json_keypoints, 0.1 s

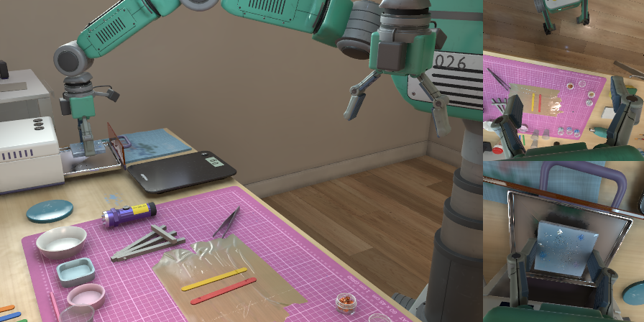R 398 -826 48, -1 0 -100, 48 87 0, 73. L 396 -66 243, 0 0 -100, 0 100 0, 116. Base. Camera 1070 179 472, -73 -57 -38, -61 79 -1
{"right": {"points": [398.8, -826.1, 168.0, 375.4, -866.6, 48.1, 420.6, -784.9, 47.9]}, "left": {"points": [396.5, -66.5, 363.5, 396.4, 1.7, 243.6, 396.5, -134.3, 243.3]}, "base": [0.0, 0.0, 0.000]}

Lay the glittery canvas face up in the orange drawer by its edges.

{"right": {"points": [399.1, -825.1, 149.3, 378.7, -862.1, 29.5, 419.2, -788.7, 29.2]}, "left": {"points": [396.3, -65.7, 363.6, 396.1, 2.6, 243.8, 396.3, -133.4, 243.5]}, "base": [0.1, -0.2, 0.000]}
